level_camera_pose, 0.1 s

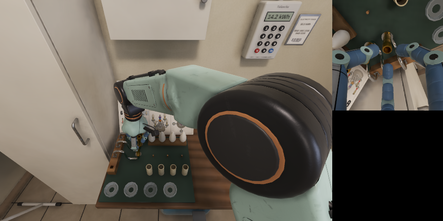R -119 482 352, -5 100 -1, -87 -4 -50, 30, tips 0 -23 146, 20 11 146, -20 12 146. Base. Head 0 41. Camera 636, 0 66 75, 100 0 0
R470620338495600499413496450030t500500500i500500500m500500500 B500500500 E500500

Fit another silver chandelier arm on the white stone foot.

R469622339495600500413495450030m500499500
